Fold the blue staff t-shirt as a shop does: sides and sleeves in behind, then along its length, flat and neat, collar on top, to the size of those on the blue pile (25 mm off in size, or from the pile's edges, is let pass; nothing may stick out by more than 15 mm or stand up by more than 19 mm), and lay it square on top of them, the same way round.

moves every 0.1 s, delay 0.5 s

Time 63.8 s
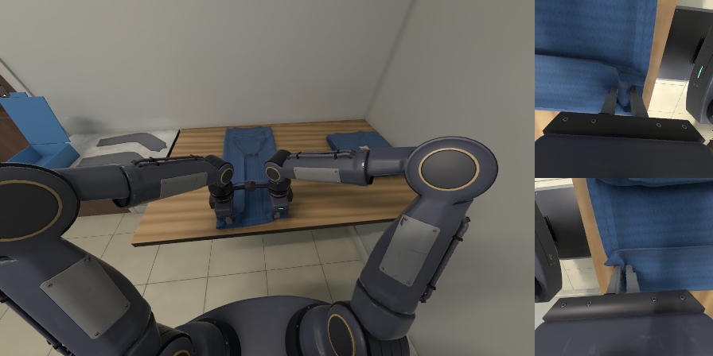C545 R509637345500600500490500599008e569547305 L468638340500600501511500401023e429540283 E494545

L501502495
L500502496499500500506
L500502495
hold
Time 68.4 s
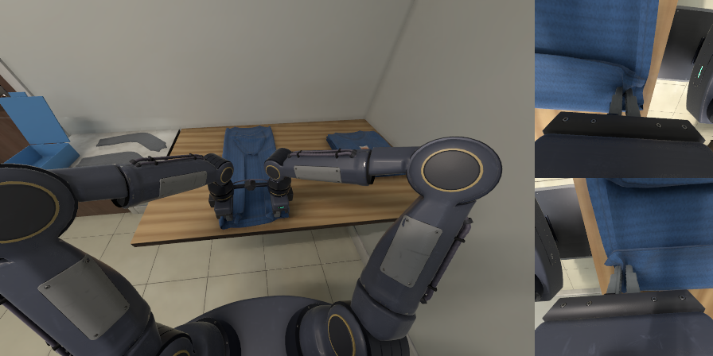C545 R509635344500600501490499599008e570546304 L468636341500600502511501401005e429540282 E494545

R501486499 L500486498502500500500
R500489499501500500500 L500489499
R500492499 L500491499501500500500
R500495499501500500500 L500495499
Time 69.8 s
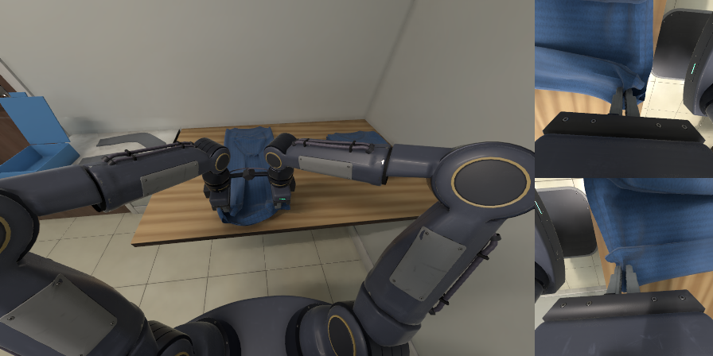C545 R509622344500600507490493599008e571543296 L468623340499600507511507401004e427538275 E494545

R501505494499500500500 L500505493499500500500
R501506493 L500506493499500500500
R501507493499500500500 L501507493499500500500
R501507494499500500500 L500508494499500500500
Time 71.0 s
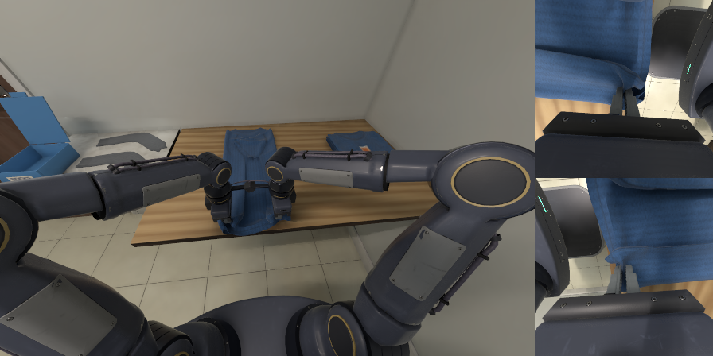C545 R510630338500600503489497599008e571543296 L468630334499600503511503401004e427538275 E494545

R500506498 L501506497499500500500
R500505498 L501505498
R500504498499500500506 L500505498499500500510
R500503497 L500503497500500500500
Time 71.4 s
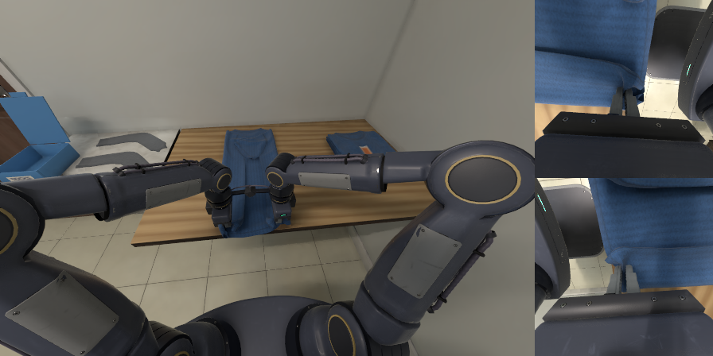C545 R510634337500600501489499599008e571543298 L468634333500600501511501401004e427538276 E494545

R501501496500500500512 L500502495500500500516
R501501495 L500501494
R501501495500500500517 L501500495500500500515
R500500496 L501500496
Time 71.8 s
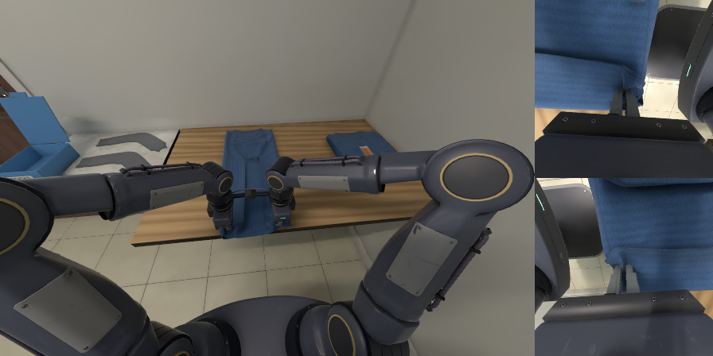C545 R510637336500600501489499599008e571544299 L469637332500600500511500401004e428539278 E494545

R500500496500500500506 L501500496500500500506
R500500495 L500500495
R500500496500500500506 L500500496500500500506
R500500496 L501500496
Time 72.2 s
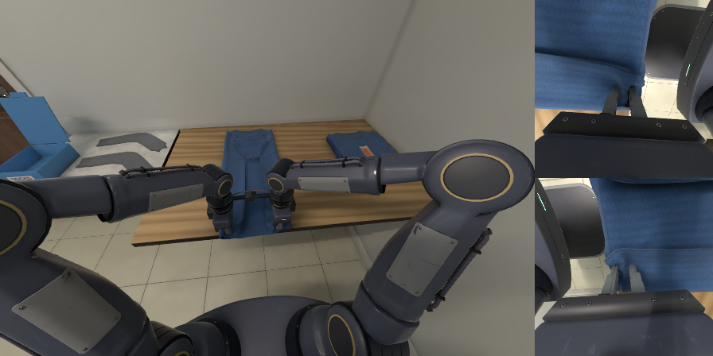C545 R510637335500600500489500599019e571544299 L468637331500600500511500401020e428538277 E494545

R501500496500500500506 L501500496500500500506
R501500495 L500500495
R501500496500500500504 L500500496500500500504
R500499496 L501500496
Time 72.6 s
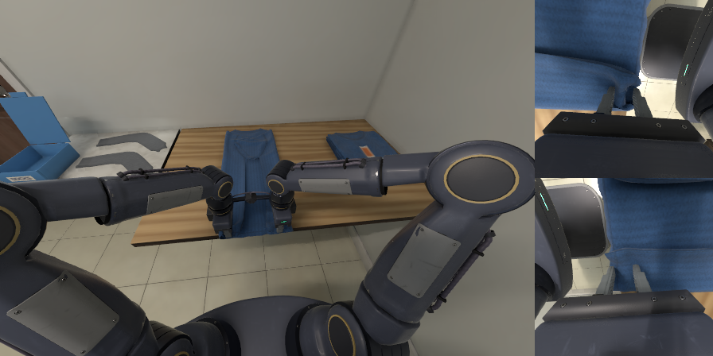C545 R510637333500600500489500599037e571544298 L469637329500600500511500401037e428538276 E494545

R500500497
L500500497
hold
hold
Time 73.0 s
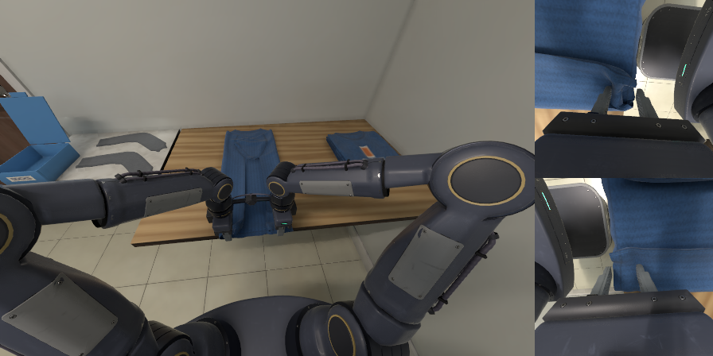C545 R511637332500600500489500599048e571543297 L469637327500600500511500401048e427538275 E494545

hold
hold
R500494498 L500495499
R500488498500500500503 L500489498500500500503
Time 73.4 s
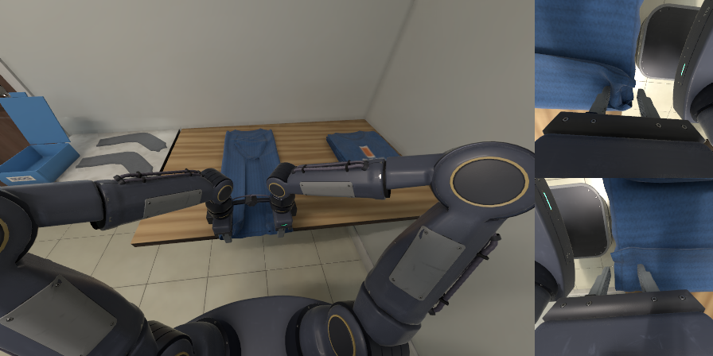C545 R511637331500600500489500599048e571543296 L469637327500600500511500401048e427538274 E494545

R500484497501500500500 L501484497
R500483497502500500505 L501482496502500500505
R501483497503500500500 L500483496503500500500
R501483496504500500500 L500484495504500500500
R501485495505500500500 L500485495505500501500
R501488494504500501503 L500488494504500501503
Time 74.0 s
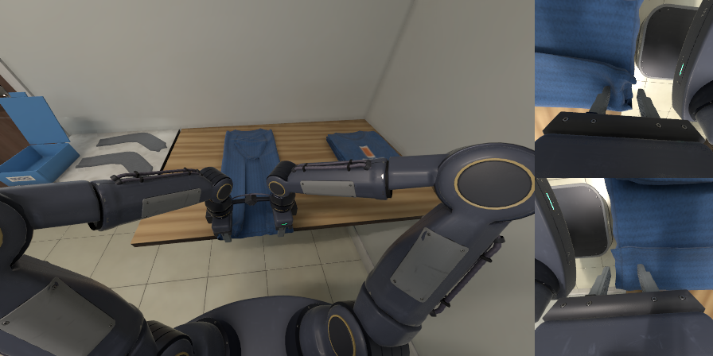C545 R511635331500600500489500599048e572542295 L469635326500600500511500401048e427537273 E494545

R501491495503500501500 L500491495503500500500
R501494496503500500500 L499494496503500500500
R500497497 L499496497
hold
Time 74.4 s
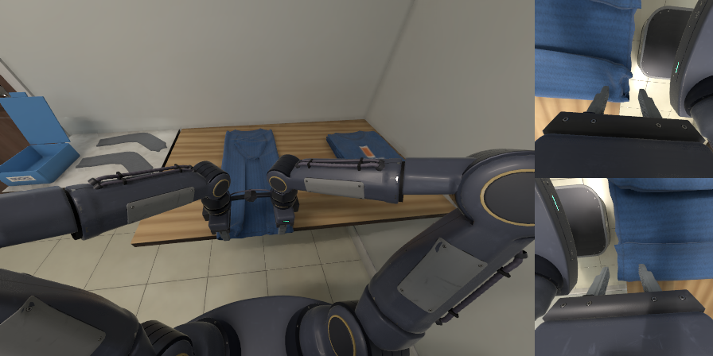C545 R511628330500600504489496599053e573540288 L469628325500600504511504401053e425536267 E494545

hold
hold
B496500500
B486500500
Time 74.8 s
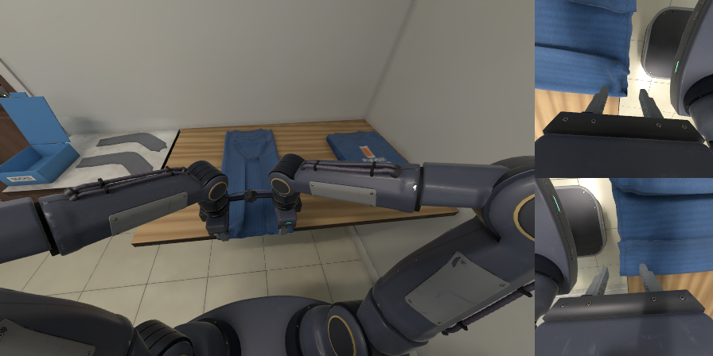C545 R511624328499600510489490599056e574539283 L469624323499600510511510401056e424536261 E494545

L501499498 B472500501
B458500501
B448500500
B443500500
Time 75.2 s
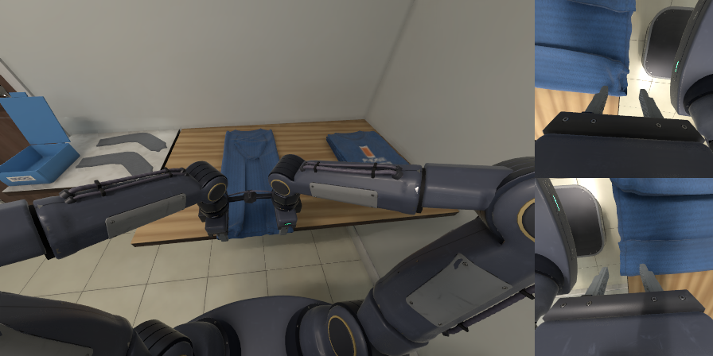C545 R511624328499599510489490599056e574538282 L469624323499599510511510401056e423536261 E494545

B441500501
B446500501
B453500500
B463500500
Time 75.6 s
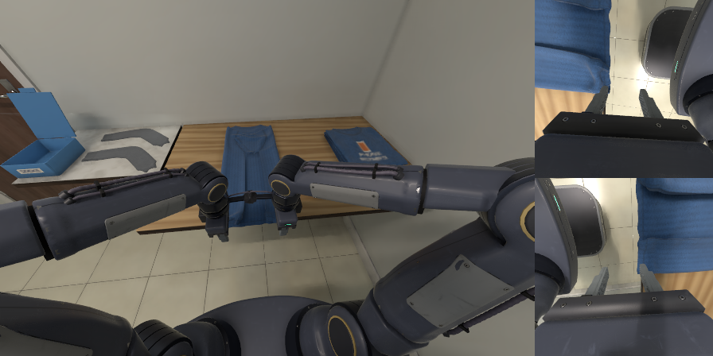C545 R511624327499599510489490599056e574538281 L469624322499599510511510401056e423536260 E494545

B478500500
B491500500
hold
hold
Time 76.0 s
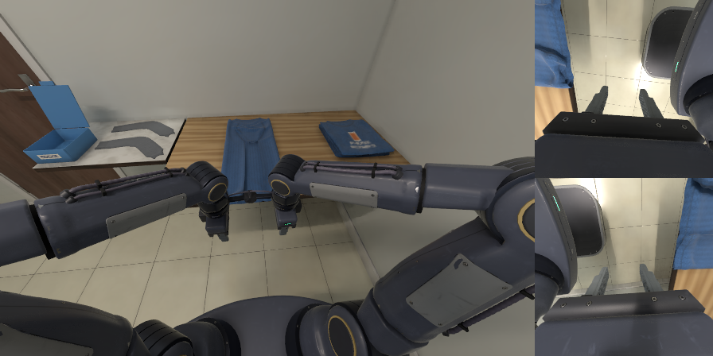C545 R511624328499599510489490599056e574538283 L469624323499599510511511401056e423536262 E494545

hold
hold
R500499502504500500500 L499499502504500500500
R500499505507500501500 L498499505507500501500
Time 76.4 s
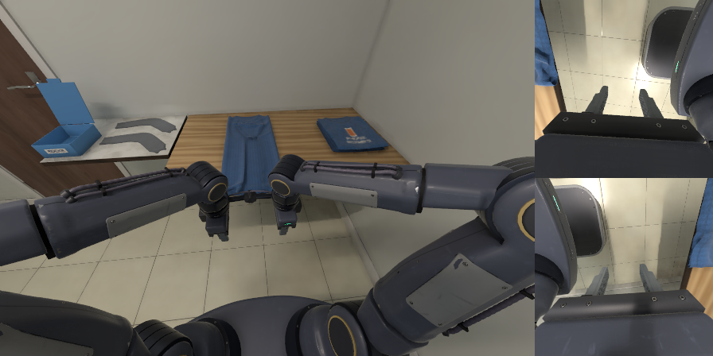C545 R511624328499599511489489599056e574538283 L469624323499599511511511401056e423536262 E494545

R501500507509500501500 L498500506509500501500
R501500509510500501503 L498500508510500501503
R501500510512500502500 L497500510512500501500
R501500511514500502504 L496501511513500502504
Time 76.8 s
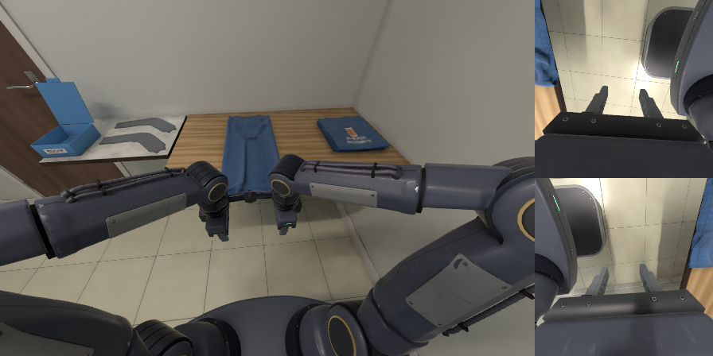C545 R511624328499599511489489599056e574538282 L469624323499599511511511401056e423536261 E494545

R501501512515500501500 L496501512515500502500
R501502513516500501504 L496501513516500502500
R501502513516500502500 L496501513516500502500
R501501514517500502500 L496502514517500502503
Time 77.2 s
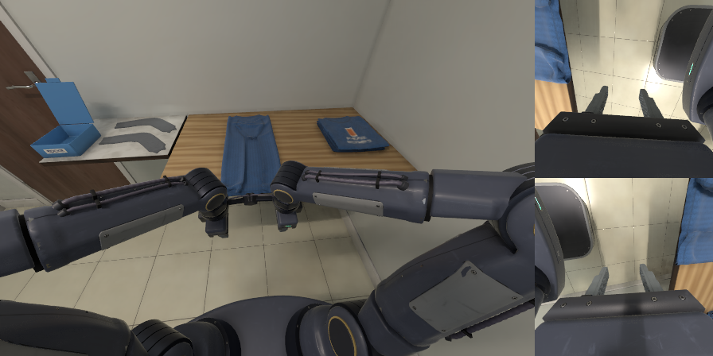C545 R511624332498597524490475596056e574538279 L468624327498597525511525404056e423536258 E494545

R500502515518500502500 L496502515518500502500
R499503515518500502503 L497502515518500502500
R499502515518500502500 L497502515518500502500
R500503516518500502500 L497503515518500502500
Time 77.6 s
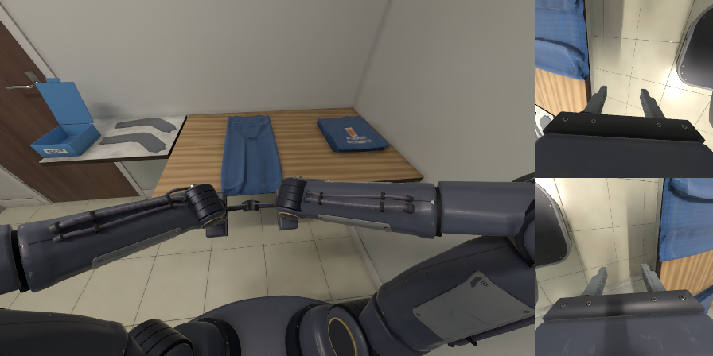C545 R512625337496589546490454588062e575537276 L466625333495589545510545411060e422536256 E494545

R499504515517500502500 L497504515517500502500
R499505515516500502500 L497505515516500502504
R499505515516500502500 L498505514516500502500
R499506514516500502503 L498506514516500502500
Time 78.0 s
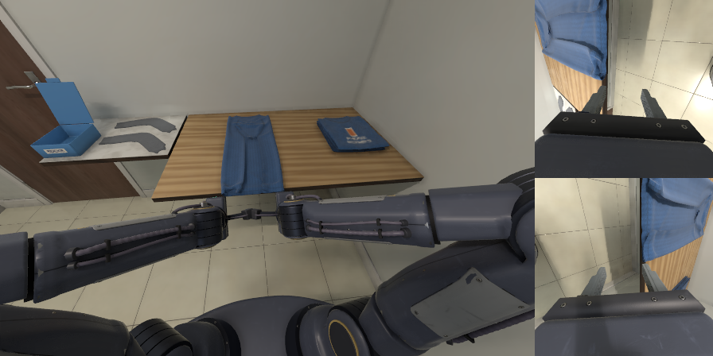C545 R512626344494574567492433574065e574537277 L465626339492574567508567426063e423536257 E494545

R498507513515500502500 L498507514516501501500
R498508513515500502500 L499508513515501501500
R498508512514500502500 L499508512514500501500
R499508511513500501500 L499508511513500501500
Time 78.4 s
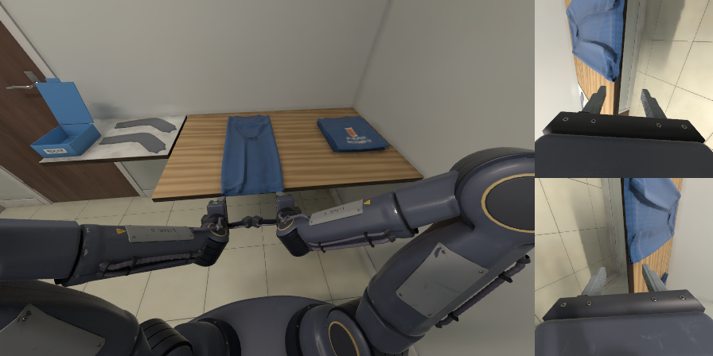C545 R512628351492555583494417555065e569539287 L463628346490556583506583445063e427536266 E494545

R499508510513500501500 L498508510513500501500
R499508509512500501500 L498508509512500502503
R499507509510500501500 L499507508510500502500
R499507508509500501500 L499507507509500501500
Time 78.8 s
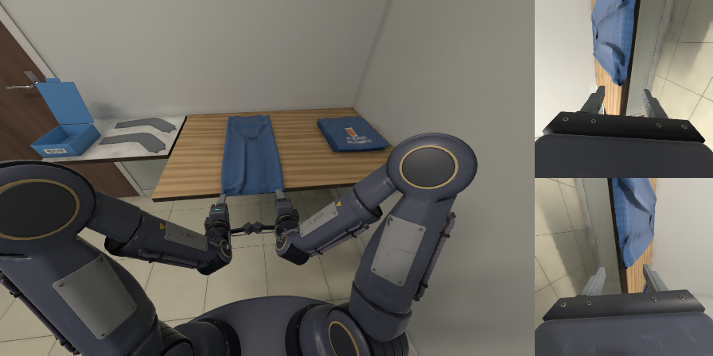C545 R511632357490536593496407535068e562545305 L462632352490536593503593464067e435540284 E494545

R499506506508500501500 L499506506508500501500
R500505504507500501500e485517513 L499505505507500501500
R500502502 L500503502
R500501500502500500500 L500501501502500500500
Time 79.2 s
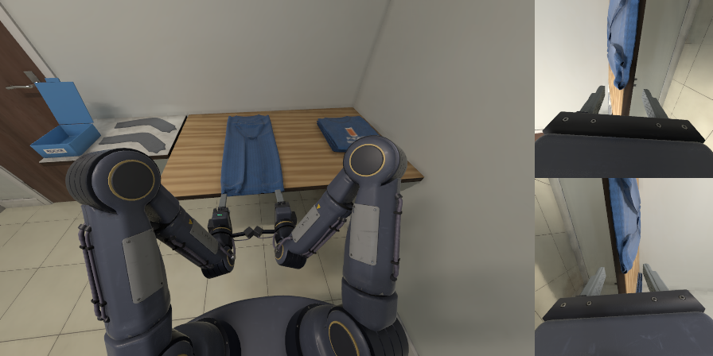C545 R511635361490520597498402520068e553557321 L462635356490520597502598480067e442550303 E494545

hold
hold
hold
hold
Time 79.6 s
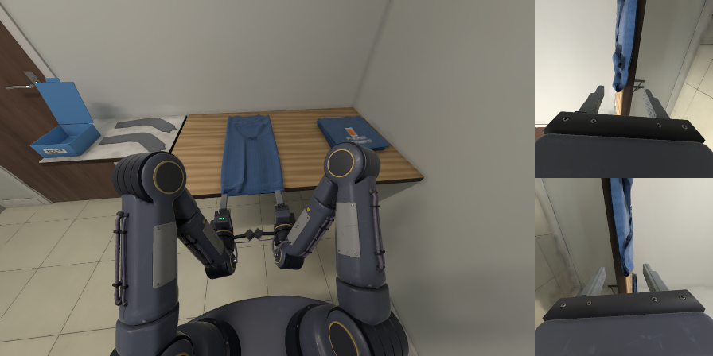C545 R510639364489508599499400508068e547565328 L462639359490508599501600492070e447559313 E494545

R499499502e497497498 L503499500
R498499504e494496496 L506499502500500500497
R498499505501500500500e493496496 L508499505501500500500
R498499507501500500497e493497497 L509499506
R498498508501500500500e493496496 L509499508501500500500
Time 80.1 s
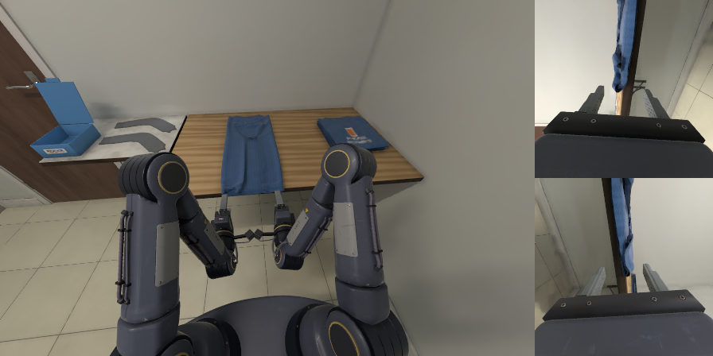C545 R510639364490507599499400507068e546566329 L462639359490507599501600493070e448560314 E494545

R498498509501500500500e494497497 L507499509501500500495
R498499509e497499498 L505499510501500500500
R498499509501500500493 L503499510501500500496
R499499509 L502499511
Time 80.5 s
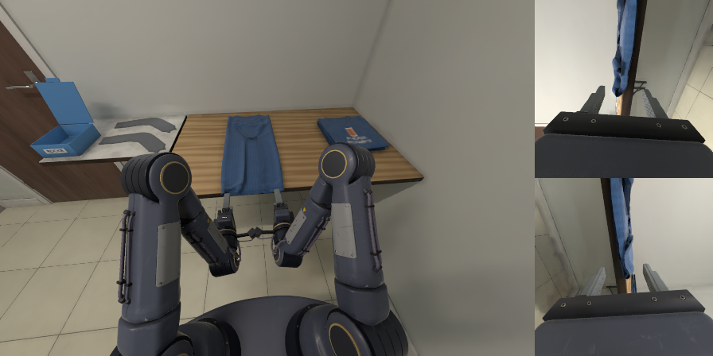C545 R510638366489506599499400506068e544565328 L464638361490506599500600494067e449560314 E494545

R499499508 L501499510501500500500
R499499506 L500498509
R500499505501500500500 L499499507
R500499502
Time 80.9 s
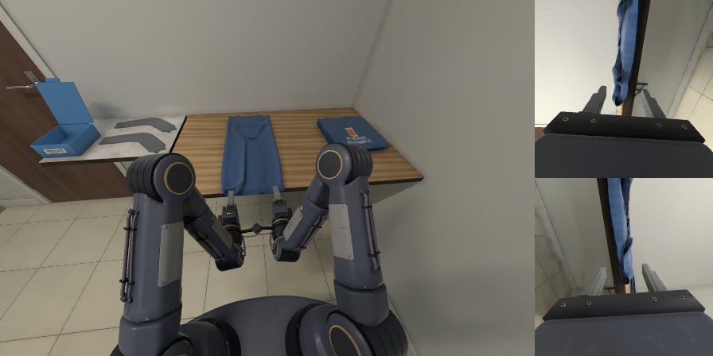C545 R509638371489505599499400505059e542564327 L467638365490505599501600495058e451561315 E494545

R500499500500500500497 L500499500500500500497
R499499499500500500497
L501499499500500500490
R500499499
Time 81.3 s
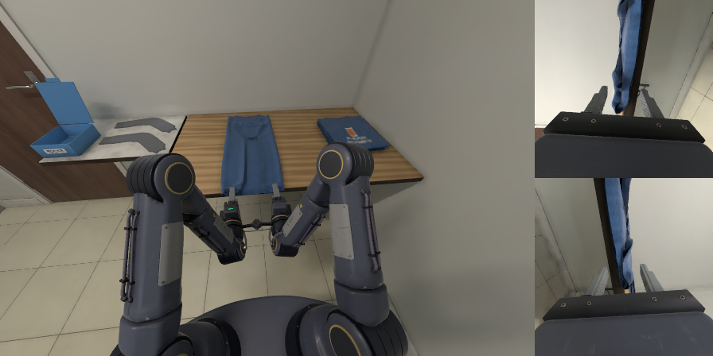C545 R508638374490504599499400504058e542564327 L467638369490504599500600496058e450561315 E494545

R500499499500500501493
R500499499
R500499499500500500500
hold
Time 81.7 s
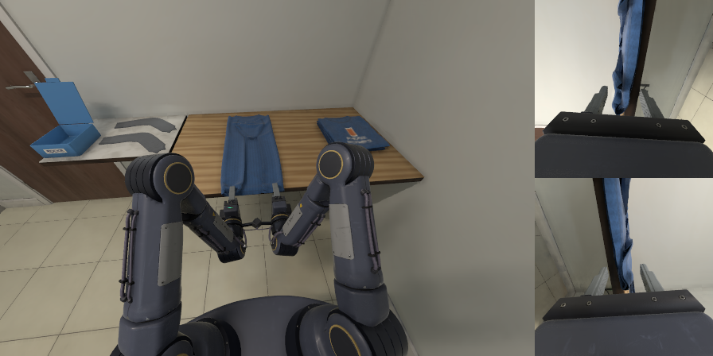C545 R508638375490503599499400503055e542564327 L467638371489504599501600496050e450561315 E494545

R500499499500500500492 L500499499501500500492
hold
hold
hold
R500499499500500500492 L500499500500500500492
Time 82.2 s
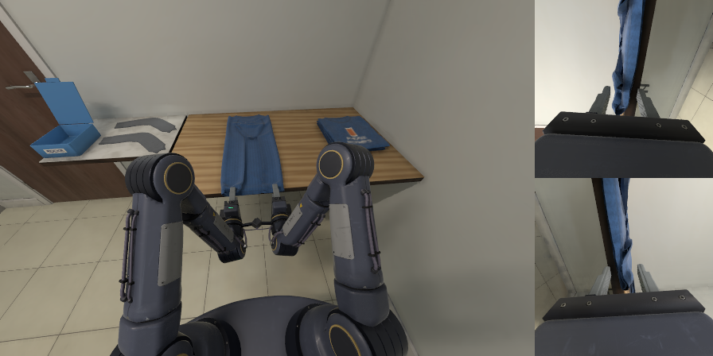C545 R508638375490503599500400503048e542564327 L467638371489504599501600496048e450561315 E494545

hold
hold
hold
R500500500500500500492 L500500499500500500492
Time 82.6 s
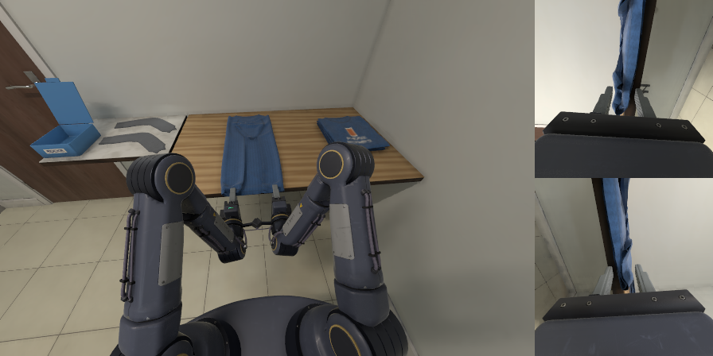C545 R508638375490504599500400504040e542564327 L467638370489503599501600497040e450562315 E494545

hold
hold
R500499499
R500499499501500500492 L500499499500500500490
